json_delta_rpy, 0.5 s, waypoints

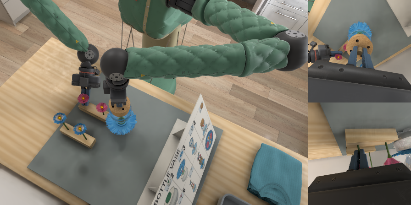R 711 103 920, 68 37 -64, -48 88 0, 4. L 693 286 1106, 1 -1 -100, 78 62 0, 15. Base. Camera 976 545 1807, -44 -20 -88, -55 83 9

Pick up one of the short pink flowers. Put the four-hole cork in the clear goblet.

{"right": {"position": {"x": 0.0, "y": -0.4, "z": -0.4}, "rotation": {"roll": -0.2, "pitch": 0.1, "yaw": 0.0}, "grip": 0.00}, "left": {"position": {"x": -1.5, "y": -0.7, "z": -39.6}, "grip": 0.00}}
